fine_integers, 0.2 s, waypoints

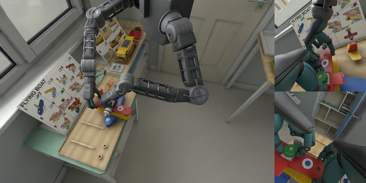R 533 234 106, -14 13 -98, 67 74 1, 47, tips 15 14 124, 24 76 125, 6 76 126, -10 43 56. L 464 295 126, 1 0 -100, -95 32 -1, 30, tips 15 -25 124, 24 -69 125, 6 -70 125, -10 -40 66. Base. Camera 500 781 867, -23 -55 -81, -91 42 -3
53293,23433,10636,-10611,-27629,-1116,4725,1536,1407,12441,2407,7646,12537,650,7618,12566,-982,4270,5577,46445,29459,12644,-18326,25454,-49,2979,1547,-2473,12446,2366,-6914,12537,616,-6989,12521,-998,-3982,6624,0,0,0

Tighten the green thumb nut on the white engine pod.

53282,23407,10643,-10593,-27634,-1115,3191,1587,2825,12241,2330,6892,12439,609,6886,12403,-980,4274,5569,46336,29424,12544,-13906,28196,100,1274,1647,-3573,12146,2266,-6514,12437,616,-6589,12321,-998,-3982,6324,-17,8,3
